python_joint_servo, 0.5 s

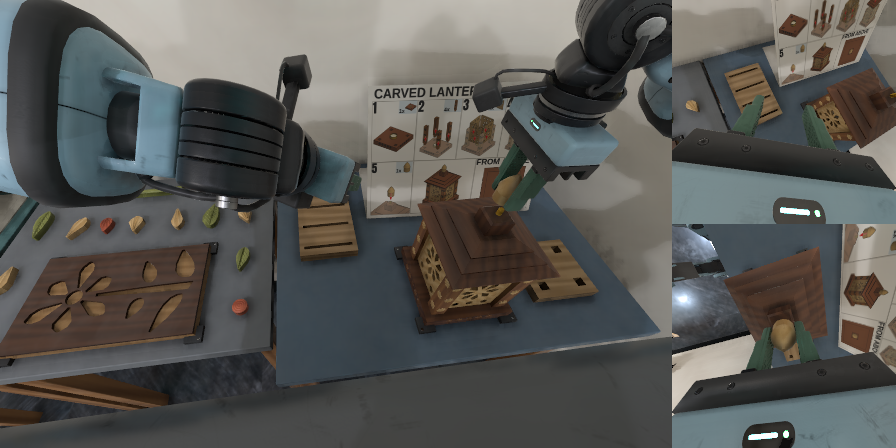R joints 113 60 -73 120 -80 105 -26, 409 -282 272, 0 0 -100, 100 -5 0, 30. L joints 132 22 -101 122 -121 61 79, 464 -42 281, 58 -42 -70, -58 -81 0, 55. Torso joints 445. Base. Head -7 52. Camera 166 -9 551, 61 -7 -79, -12 -99 0
right.servo_j([1.976, 1.051, -1.272, 2.095, -1.399, 1.837, -0.449])
right.gripper.move(0.030)
left.servo_j([2.313, 0.376, -1.766, 2.137, -2.117, 1.064, 1.381])
left.gripper.move(0.055)
torso.move(0.445)
base.move(0.000, 0.000, 0.000)
head.move(-0.122, 0.908)

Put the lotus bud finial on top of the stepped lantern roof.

right.servo_j([1.953, 1.058, -1.278, 2.106, -1.419, 1.819, -0.452])
right.gripper.move(0.001)
left.servo_j([2.311, 0.376, -1.767, 2.136, -2.118, 1.063, 1.381])
